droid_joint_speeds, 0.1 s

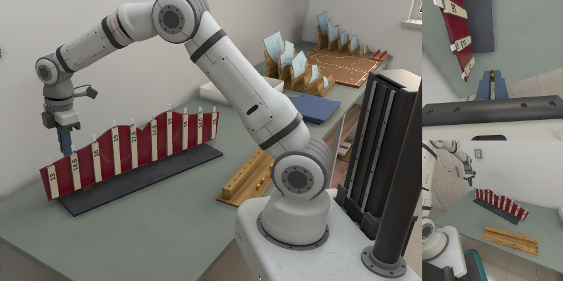R joints 35 40 82 0 59 -63, 565 -359 222, 0 0 -100, -46 89 0, 6. Torso joints 532. Base. Camera 461 682 768, -25 -85 -46, -97 26 4

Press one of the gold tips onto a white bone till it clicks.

[0.01, 0.35, -0.69, 0.01, 0.33, 0.03, 1.00, 0.000, 0.000, 0.000, 0.00]
